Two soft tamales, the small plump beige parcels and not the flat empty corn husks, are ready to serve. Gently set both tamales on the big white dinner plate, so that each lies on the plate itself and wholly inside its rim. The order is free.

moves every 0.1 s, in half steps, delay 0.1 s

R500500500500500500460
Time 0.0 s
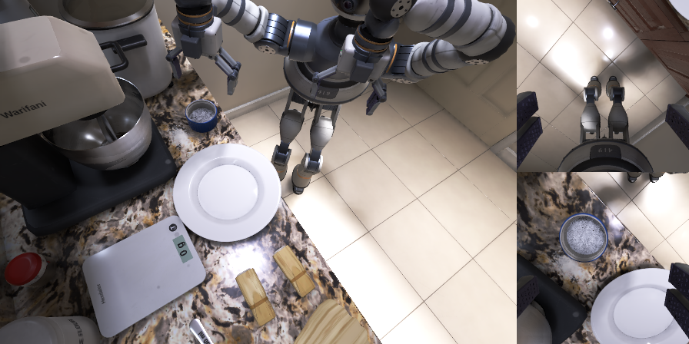C562 R472607365500600500597500476120e459581424 L551607355500600500403500524120e614571367

R506502491499504498460
R513506477496512498460
R526514456495524496500
R537520437491534494500
R547522420487542492460
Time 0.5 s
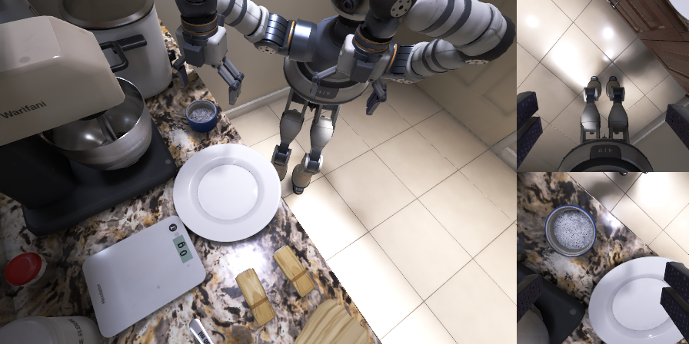C562 R476609359501600497593498464105e461580421 L551607355500600500403500524120e614571367

R555524410484548491469
R557526406485552488500
R558528403484556487500e531502450
R558528403484560484500e531508450
R558526403482564481500
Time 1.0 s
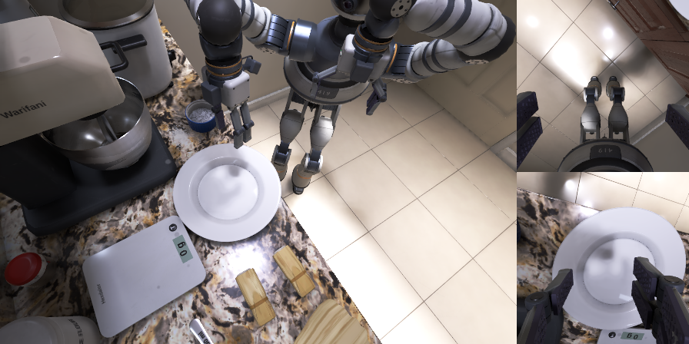C562 R490616335506599484567484427062e469578409 L551607355500600500403500524120e614571367

R558526403482568476500
R556524404481570472500
R556526404483572468500
R555524405484572465500
R552524409484572462500e532520462
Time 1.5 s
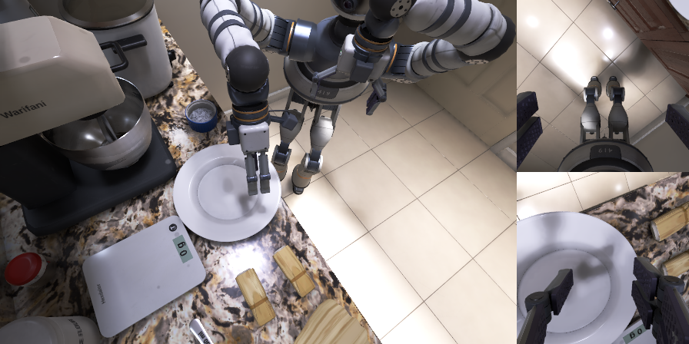C562 R504623310513593466507465407062e480580396 L551607355500600500403500524120e614571367

R552522412485570460500
R550520413485568457500
R548520414488566453500
R546520421489562455500
R543518428490556456500
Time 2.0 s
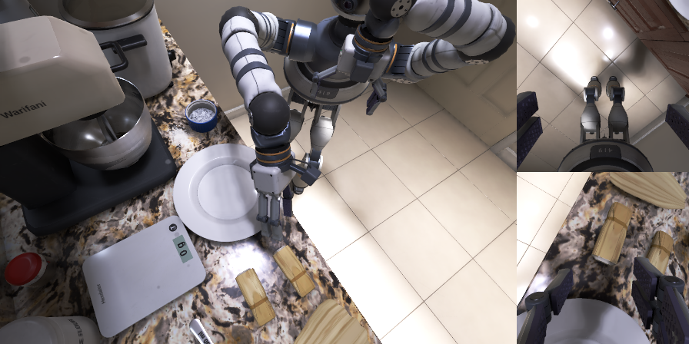C562 R518629288519583447440467427062e491586385 L551607355500600500403500524120e614571367

R535512441492546462500
R524510457493534471500
R514504474493520483500
hold
hold
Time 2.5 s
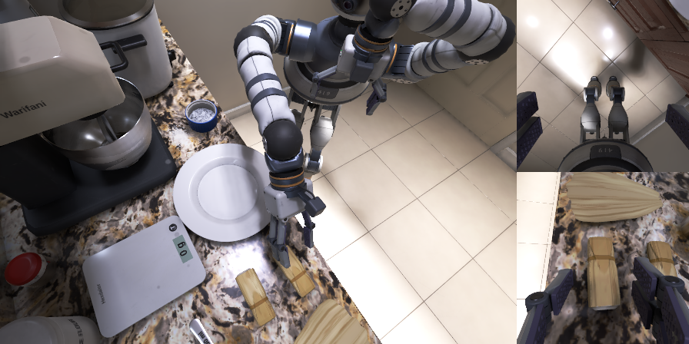C562 R524632276521575437414483452062e499592379 L551607355500600500403500524120e614571367

R500500500
hold
R499508496500498500500
R501518490500496500500
R502530482500494500500
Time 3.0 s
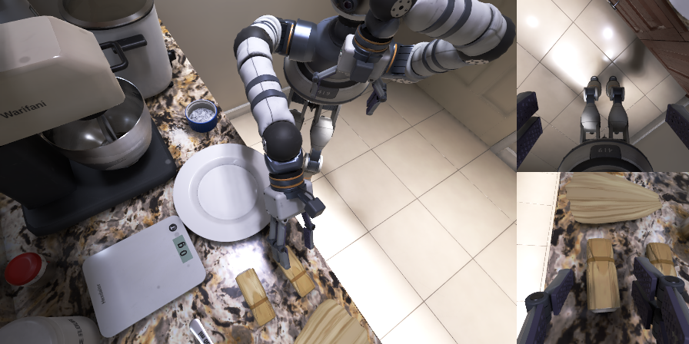C562 R524633276521574437414483451062e499593379 L551607355500600500403500524120e614571367

R503536479500492500500
R504538478500494500500
R505534479
R507528481
R506526484
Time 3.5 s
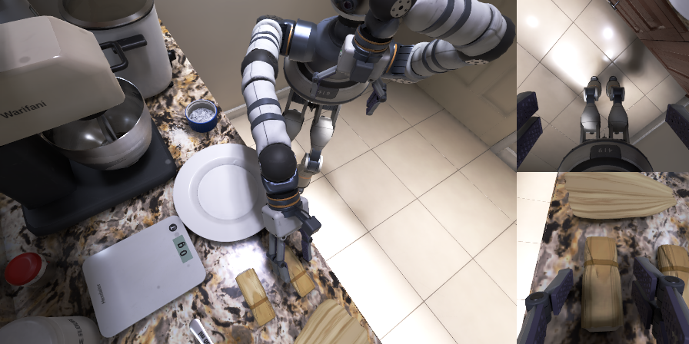C562 R525642271524575438417483447062e503603374 L551607355500600500403500524120e614571367

R504520488
hold
hold
R500498500498498501476
hold
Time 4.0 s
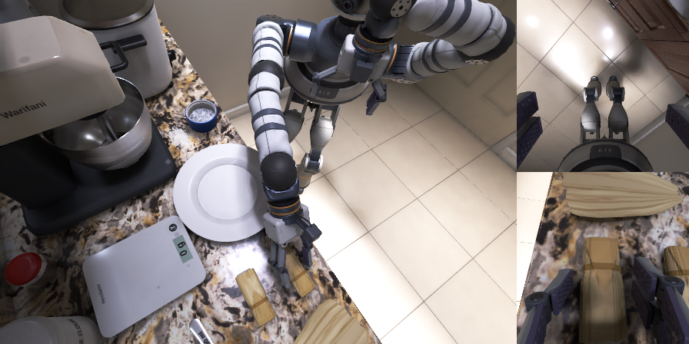C562 R526645269524574438417483447062e508609372 L551607355500600500403500524120e614571367

R500500500500500500500
hold
hold
hold
hold
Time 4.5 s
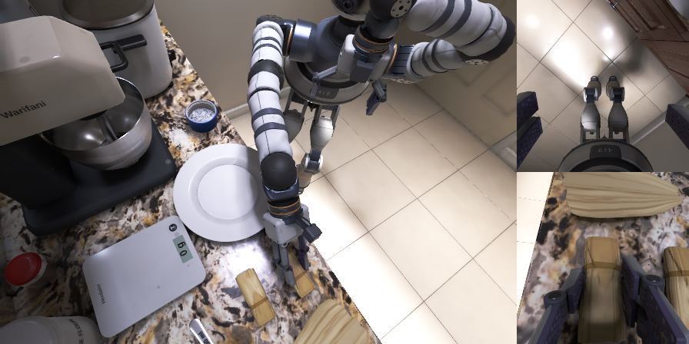C562 R526645269524574438417483447039e507608372 L551607355500600500403500524120e614571367

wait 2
R501500509504500502500
R502500521511502505494
R505500533517504508500
R507500543521504510500
R507500546524504510500
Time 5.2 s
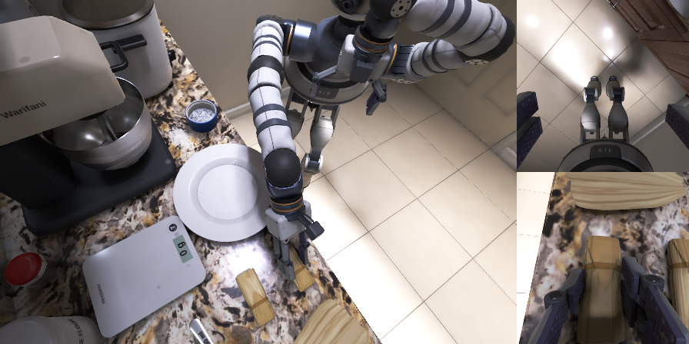C562 R527645272521579442417483447039e507605373 L551607355500600500403500524120e614571367

R505502547524504510500
R506504537520502508500
R505504528513502505500
hold
R502502506504500502500
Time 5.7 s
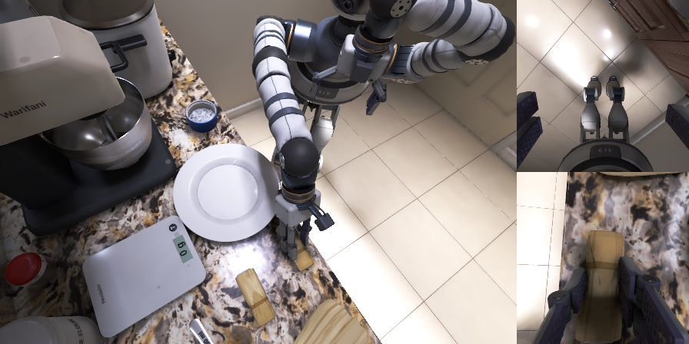C562 R528645282513589456416486447034e510600374 L551607355500600500403500524120e614571367

hold
hold
hold
R500488500499500498500
R500472500498500497500
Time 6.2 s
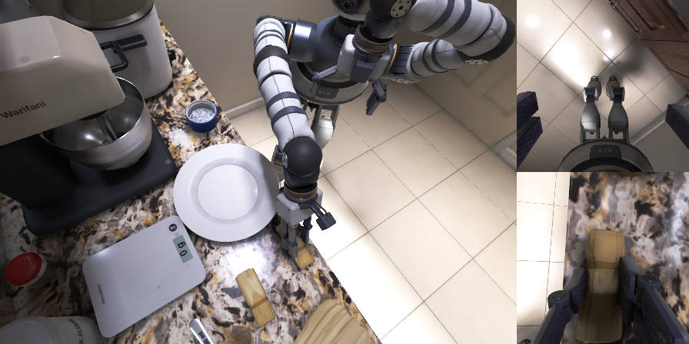C562 R528645283512590457417486447034e510600374 L551607355500600500403500524120e614571367

R499456498495500496500
R498450501492498496500
R493448504
R487450509495498496500e478476510
R483460511498500497500e475480512
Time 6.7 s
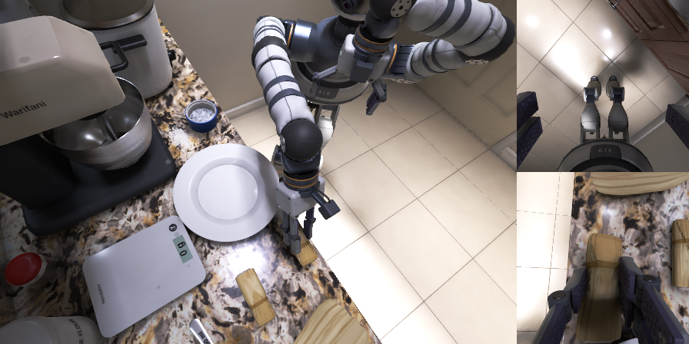C562 R527633284515587454417486447034e509596376 L551607355500600500403500524120e614571367

R480472513
R487488509
R495496503
hold
hold
hold
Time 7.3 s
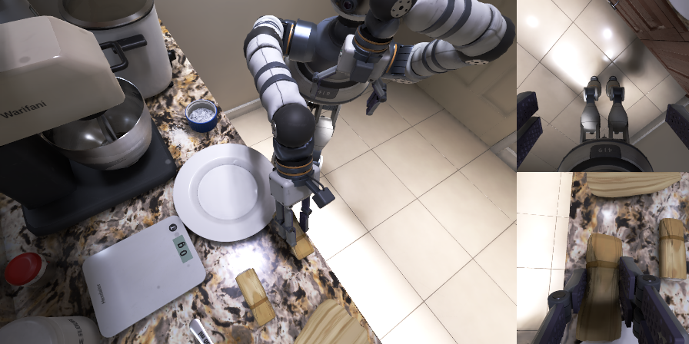C562 R524629286516587453416486447034e504592378 L551607355500600500403500524120e614572367

R488500508503500501500
R472502516
R453504527503500501500
R437504535504500499500
R424504544504500499500
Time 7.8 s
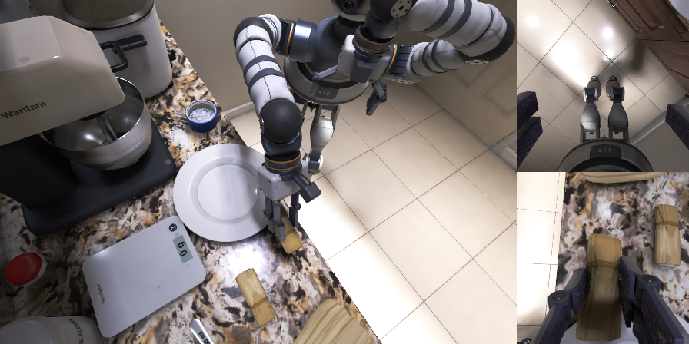C562 R518629290515588454416487447034e499589381 L551607355500600500403500524120e614572367

R414506548506500501500
R411506550507500500500e427492542
R411506550507500500500
R411508550507500500500
R411510550507500500500
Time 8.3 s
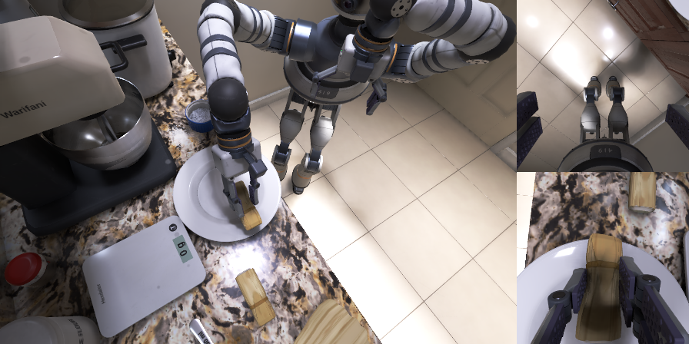C562 R495631302516589458416489446034e480584392 L551607355500600500403500524120e614571367

R419518545507500500500
R435532536
R461544521e468518517
R488544508503500501500e481520503
R500540500e494514494
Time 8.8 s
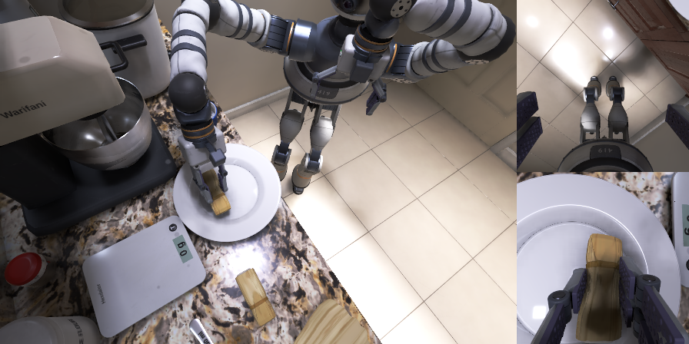C562 R479638311516591461416491446034e468586401 L551607355500600500403500524120e614571367

R502526499500500500518e496506498
R501518502
R498504501
hold
hold
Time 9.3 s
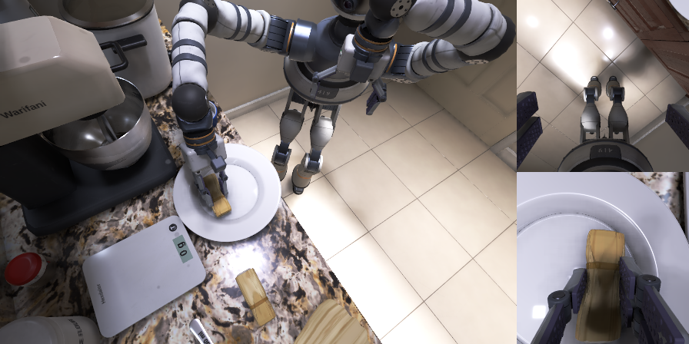C562 R479643311516591461416492446034e466588401 L551607355500600500403500524120e614571367

hold
hold
hold
R499484503
R497466507500500500523
R499442506497502499500
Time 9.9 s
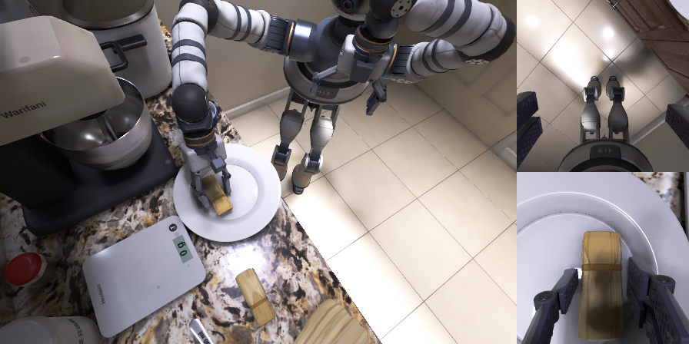C562 R479642311516591462416492446052e466588401 L551607355500600500403500524120e614571367

R505432497494504499500
R523450463486510497500
R542478426478514496500
R552500405472518495500e534510458
R554506401472518495500e538516455
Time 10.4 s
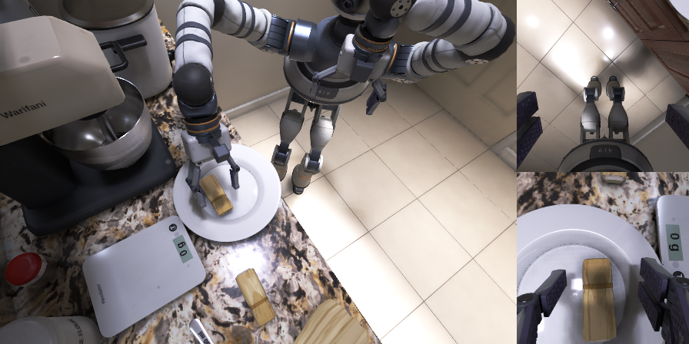C562 R483630305515587452413488452075e471584400 L551607355500600500403500524120e614571367

R555510403471518496500e543518452
R555508403469518494500e551516451
R551512410472516495500e558516454
R542508419475516495500e566512458
R532504437479512497500e559508470
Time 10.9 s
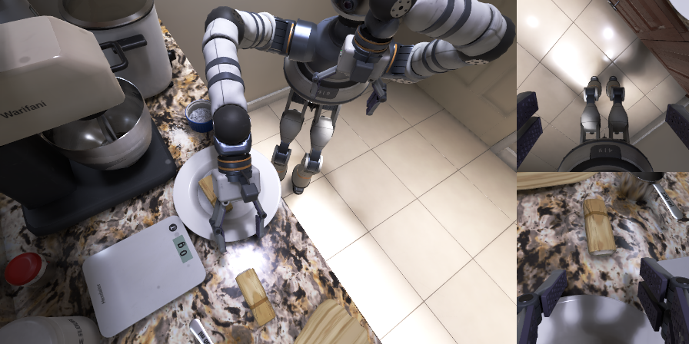C562 R497632280509573432406484469075e484589387 L551607355500600500403500524120e614571367

R524502457484508498500e544506480
R512502478492504498500e525504488
Re508502497
hold
hold
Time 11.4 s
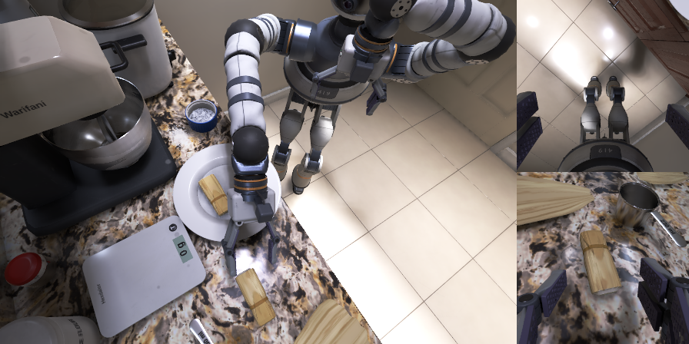C562 R502633270506565424404483477075e494591381 L551607355500600500403500524120e614571367

R500510493
R499524484
R499532477503502501500e525534476
R499534474e530540473
R500532476
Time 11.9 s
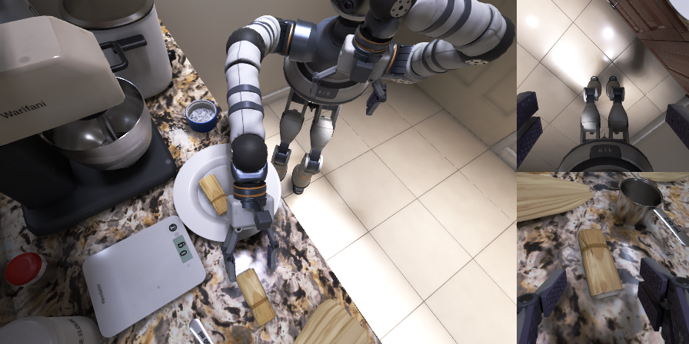C562 R502637268506566425404483478075e496595379 L551607355500600500403500524120e614572367

R499528477
R501528480
R502522482
R502512489
hold
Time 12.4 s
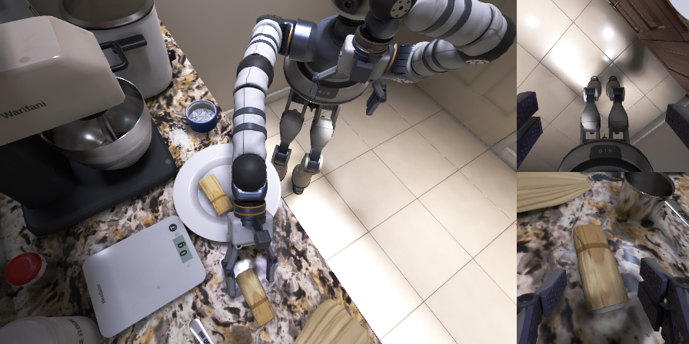C562 R502644262506566425404483478075e501607373 L551607355500600500403500524120e614571367

R499500498
R499502498500500500464
hold
R500500500
hold
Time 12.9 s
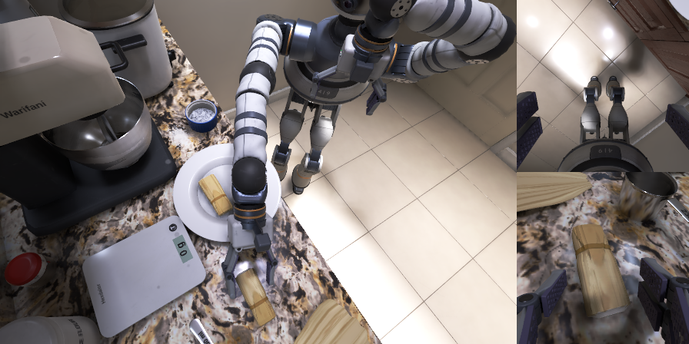C562 R502645261506566425404483478073e502610372 L551607355500600500403500524120e614571367

hold
R500500500500500500497
hold
hold
hold
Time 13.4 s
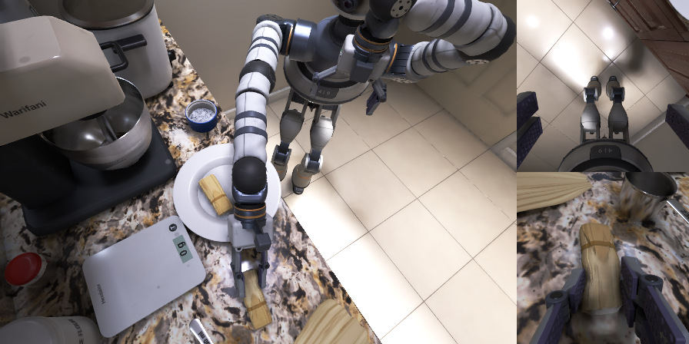C562 R502645262506566425404483478037e502609372 L551607355500600500403500524120e614571367

hold
R508500512504498502500
R517500522508496502500
R529498536516492502500
R538500546519490504500
R543500550522488504500
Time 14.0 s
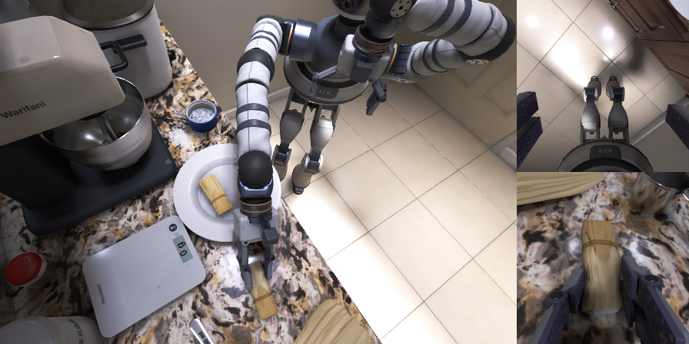C562 R506645267507571430405483473037e501603374 L551607355500600500403500524120e614571367

R546502554523488506500
R548502554523486506500
R547502553523486506500
R547502553523486506500
R543502550522488507500
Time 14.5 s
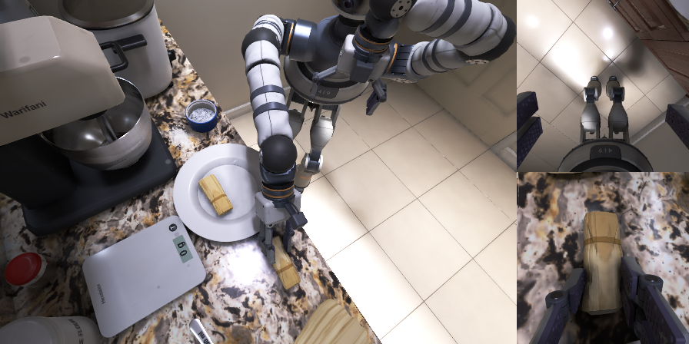C562 R518645280510584446410484460037e503592378 L551607355500600500403500524120e614571367

R537502540518490505500
R526504528514492503517
R513504515508496502500
hold
hold
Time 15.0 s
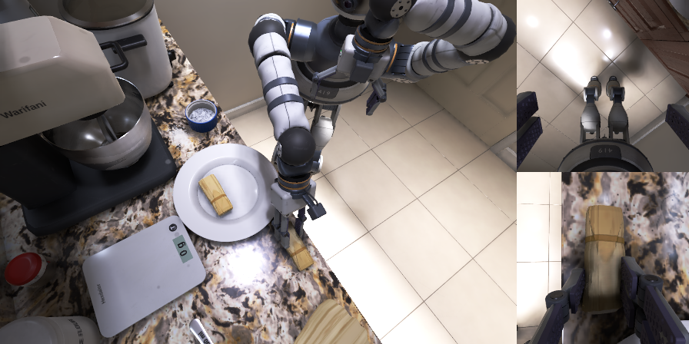C562 R525645288509590457413486452037e507589380 L551607355500600500403500524120e614571367

hold
hold
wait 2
R505500487497500499500
R512500475493500497500
R516500470493498497500
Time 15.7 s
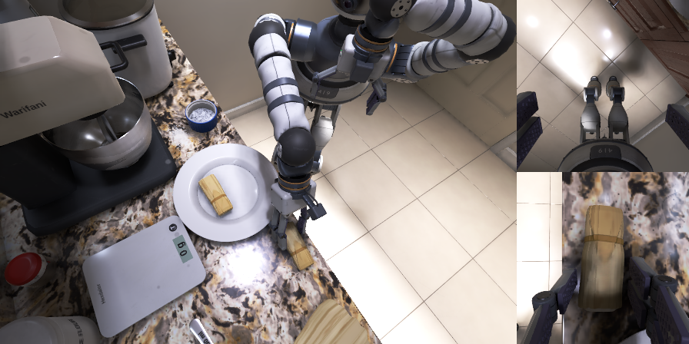C562 R525646287510590457413486452054e508590379 L551607355500600500403500524120e614571367

R515500473493498497500
R509500482
hold
hold
R500500500500500500479
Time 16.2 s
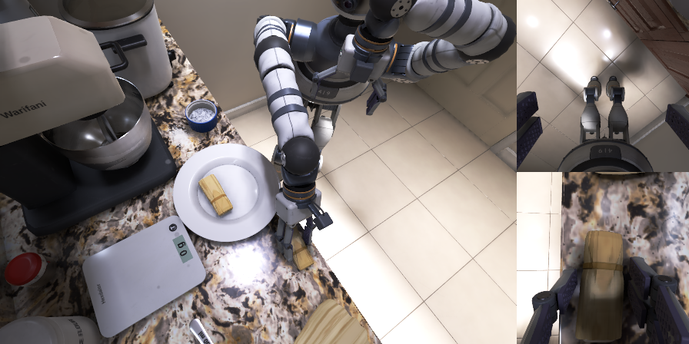C562 R528646282512588453413486452054e511595376 L551607355500600500403500524120e614571367

hold
hold
hold
hold
hold
hold
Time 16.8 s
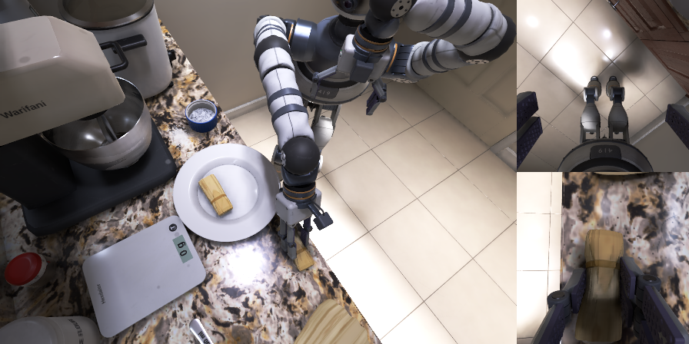C562 R528645282512588453413486452034e511595376 L551607355500600500403500524120e614571367

hold
R502486499499500498500
R502472499
R500458500496500498500
R499452503
R496448505496500498500
